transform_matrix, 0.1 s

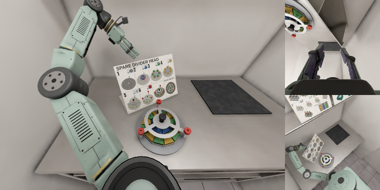R 793 30 322, 1 -68 -73, 100 1 0, 50. Base. Camera 239 -2 510, 73 -2 -68, -2 -100 0
matrix: -0.010 1.000 0.010 0.793 0.733 0.014 -0.680 0.030 -0.680 0.001 -0.733 0.322; gripper: 0.050
base: 0.000 0.000 0.000

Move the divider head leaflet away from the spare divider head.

matrix: -0.012 1.000 0.007 0.793 0.731 0.014 -0.683 0.030 -0.683 -0.003 -0.731 0.321
